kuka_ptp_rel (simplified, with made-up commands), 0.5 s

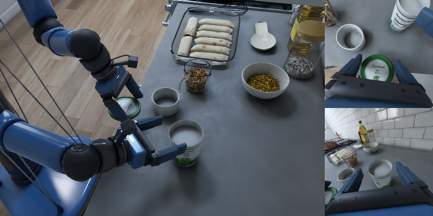R joints 15 20 80 68 -66 109, 694 -183 137, 67 70 -26, 72 -69 0, 94. L joints -37 21 96 -15 -94 -150, 553 -72 89, 46 -3 -89, -6 -100 0, 93. Torso joints 745. Camera 808 -623 724, -19 65 -73, 97 25 -3

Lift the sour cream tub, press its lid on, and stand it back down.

R: PTP_REL {A1 -1.27, A2 1.05, A3 -8.91, A4 3.05, A5 3.83, A6 -7.61}
L: PTP_REL {A1 0.01, A2 0.04, A3 -0.09, A4 0.01, A5 0.03, A6 0.00}
L: GRIP(88.2)
